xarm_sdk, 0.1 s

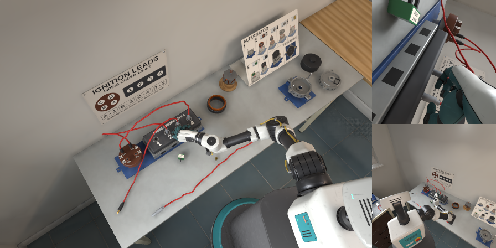R 392 -593 112, 19 -92 -34, 98 20 1, 19, tips 17 24 107, 17 70 108, 6 44 74, -10 40 66, -22 39 59. Base. Camera 461 -12 1374, -8 -42 -90, -98 19 -1
arm.set_servo_cartesian([391.5, -592.7, 112.0, 178.8, 70.1, 100.4])
arm.set_gripper_position(165)
arm.move_thumb(17.0, 23.5, 106.7)
arm.move_index(17.0, 70.4, 107.6)
arm.move_middle(6.3, 43.9, 74.0)
arm.move_ring(-9.9, 40.3, 65.5)
arm.move_little(-21.5, 38.8, 59.4)
base.move(0.0, 0.0, 0.0)

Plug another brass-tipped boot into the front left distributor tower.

arm.set_servo_cartesian([390.8, -581.7, 125.8, 172.2, 67.4, 91.3])
arm.set_gripper_position(164)
arm.move_thumb(16.2, 22.8, 106.5)
arm.move_index(17.0, 70.7, 107.6)
arm.move_middle(6.3, 43.9, 74.1)
arm.move_ring(-10.0, 40.2, 65.6)
arm.move_little(-21.3, 38.9, 59.5)
base.move(-0.2, 0.0, 0.0)
